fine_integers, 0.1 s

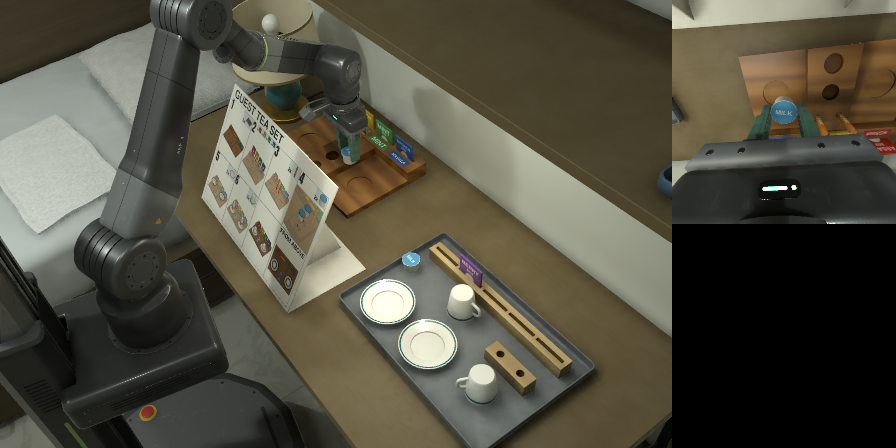R 579 222 112, 0 0 -100, -20 98 -1, 36. Base. Camera 187 -904 1126, 20 66 -72, 92 -38 -10
57936,22221,11192,-3142,31214,-77,3579,0,0,0

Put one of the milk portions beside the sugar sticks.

57274,27381,11385,-3230,31241,28,3076,-7,11,-1
